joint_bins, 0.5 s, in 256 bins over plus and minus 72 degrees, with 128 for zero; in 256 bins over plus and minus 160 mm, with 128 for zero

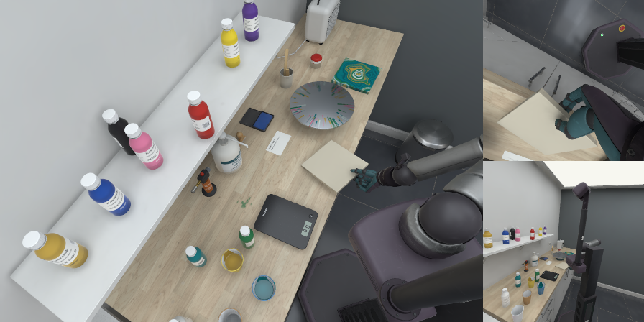R joints 70 86 30 119 -4 -18 84, 410 -60 941, 77 53 -36, -30 -20 -93, 9, tips 15 32 124, 23 57 125, 7 56 124, -10 40 59, -21 40 54. Torso joints 956. Camera -41 457 2036, 52 -6 -85, -28 -96 -10

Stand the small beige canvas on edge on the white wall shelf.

101 103 133 139 148 132 130 0 128 129 128 128 128 128 128 128 129 128 129 127 128 129 126 128
